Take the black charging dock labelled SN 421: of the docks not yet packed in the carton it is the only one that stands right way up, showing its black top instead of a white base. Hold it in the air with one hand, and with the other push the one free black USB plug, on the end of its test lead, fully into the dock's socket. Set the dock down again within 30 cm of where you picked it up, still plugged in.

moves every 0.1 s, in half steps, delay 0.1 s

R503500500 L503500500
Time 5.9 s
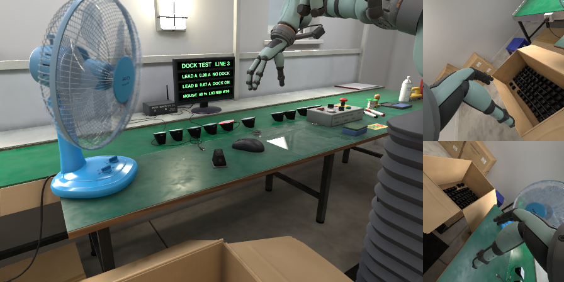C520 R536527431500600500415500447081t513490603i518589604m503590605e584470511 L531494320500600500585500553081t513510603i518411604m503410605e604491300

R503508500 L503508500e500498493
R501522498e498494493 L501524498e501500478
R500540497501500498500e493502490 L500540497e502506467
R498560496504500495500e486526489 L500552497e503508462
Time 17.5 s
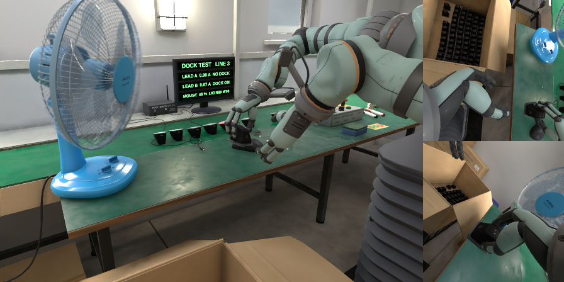C520 R518560429484598488419480444031t513517604i519560605m504561605e580501509 L527546382482535592540417540059t513496604i518425605m504425605e600525304

R511486461495484506500 L501536556532482497500
R510490467496488505500 L501536556531484496500
R508492476498490503500 L501536556531484496500
R508494483t505530490m499488496 L502534551531484496500
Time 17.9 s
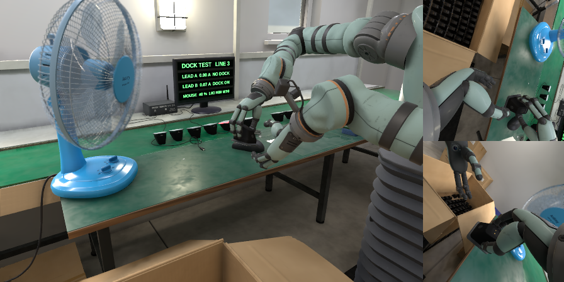C520 R520557421482597484427476436031t513517604i519560605m504561605e576501507 L527553395471513595532408522059t513496604i518425605m504425605e603538312

R506498489499496502500 L502528544527486498500
L502522534520490497500
R501500498 L503514522511494498500e503508512
L503508510506496499500
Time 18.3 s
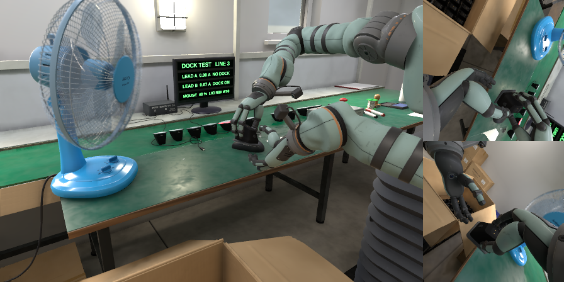C520 R520557419481597483429475435031t516517605i519560605m503560605e575501507 L526558404462497593528404508059t513496604i518425605m504425605e608547321

Rt501531489m501490496
hold
hold
hold
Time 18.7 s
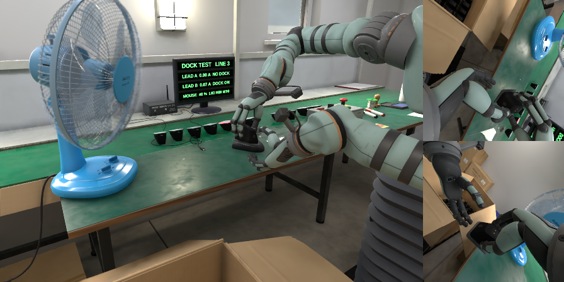C520 R520557419481597483429475435031t515517604i519560605m504561605e575501507 L526559405461496592528404507059t513496604i518425605m504425605e608547321

hold
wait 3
L504502498
hold
Rt501530489
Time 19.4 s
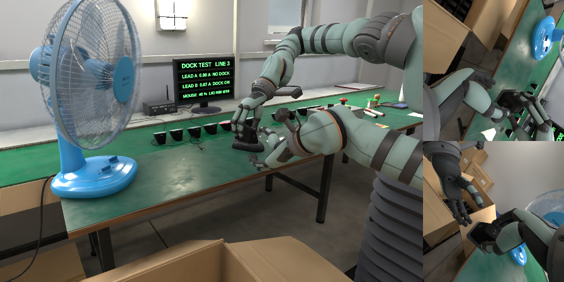C520 R520557419481597483429475435031t515517604i519560605m504561605e575501507 L526559404461496592528404507059t513496604i518425605m504425605e608547321

hold
hold
L498498509500502503500t500499500i500501500m500501500e492490504
L494496521e482480507
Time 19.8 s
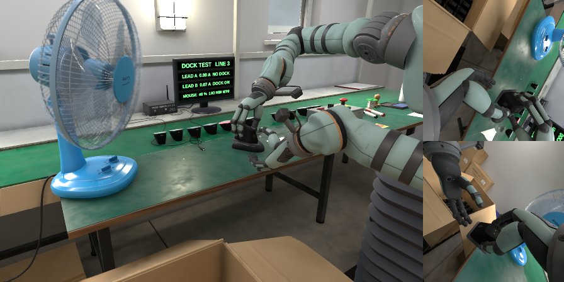C520 R520557419481597483429475435031t514517604i519560605m504561605e575501507 L526559405461496592528404507059t513496604i518425605m504425605e608547321

L489496534500504503500e472466514
L482494544e463456523
R503500500e498492499 L484496545e466456529
L486498542e473462530
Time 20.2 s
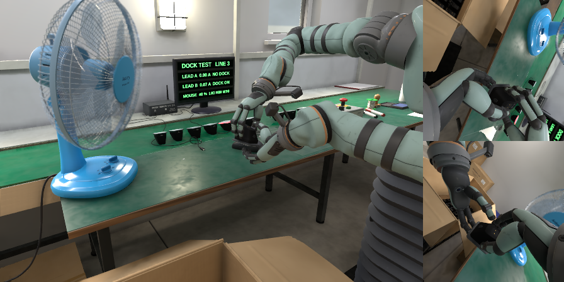C520 R520557419481597483429475435031t514517604i519560605m504561605e575501507 L523557413464495593530405506057t513496604i518426605m504426605e602540324

L489498532e480470527
L493500522e487480520
Le494488511
hold
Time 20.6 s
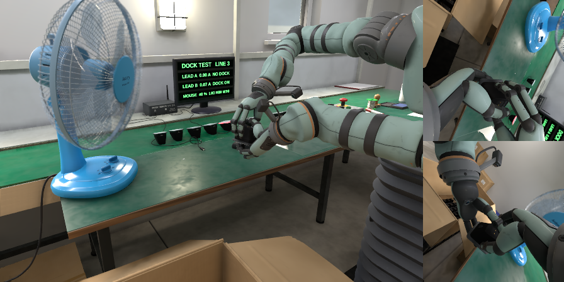C520 R520557419481597483429475435031t514517604i519560605m504561605e575500506 L520557420464495593530405506057t513496604i518426605m504426605e597534330

L503500500
Lt500496500i500504500m500503500
Lt500494500i500506500m500505500
Lt500494500i500506500m500505500
Lt500494500i500506500m500505500
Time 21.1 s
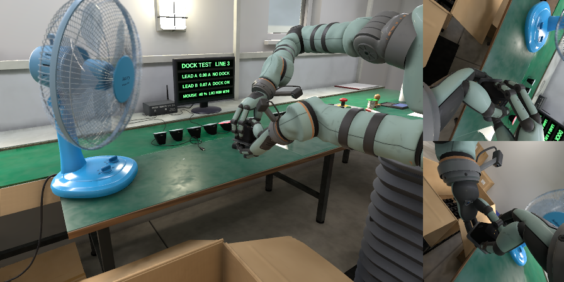C520 R520557419481597483429475435031t514517604i519560605m504561605e575500506 L520557420464495593530405506052t513493604i518429605m504428605e597533331

Lt500495500i500505500m500505500
Lt500496500i500500501m500505500
Lt500501500i500499500m500502500
Lt501486498i500510499m500504499
Rt501530489 Lt502471493i499520496m500509497
